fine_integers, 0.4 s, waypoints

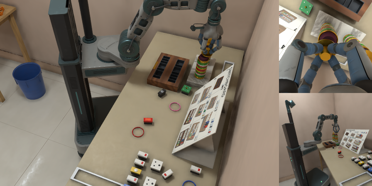R 570 -202 233, 1 -1 -100, 75 66 0, 21, tips 0 -20 157, 20 0 157, 0 21 157, -21 0 157. Base. Camera 82 -1279 1134, 8 67 -74, 99 -12 0
57000,-20219,23313,12851,28577,-51,2143,0,-1977,15711,1960,0,15684,0,2066,15745,-2107,0,15712,0,0,0

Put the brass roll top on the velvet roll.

56185,-19416,22704,12716,28736,-71,669,0,-719,15088,292,0,14776,0,82,14777,-257,0,14765,0,0,-2
